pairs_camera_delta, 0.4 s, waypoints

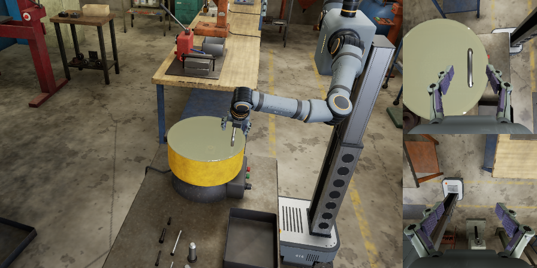R 335 -654 1763, -3 83 56, 17 -55 82, 106. L 132 -21 1282, -3 42 91, 98 20 -6, 72. Camera 997, 3 -83 -56

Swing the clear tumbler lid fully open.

R: position x=+1 y=+0 z=+0 rotation rx=+0.0 ry=-0.1 rz=+0.1 grip=+1 | L: position x=-1 y=+11 z=+22 rotation rx=-0.1 ry=-0.1 rz=+0.4 grip=-38
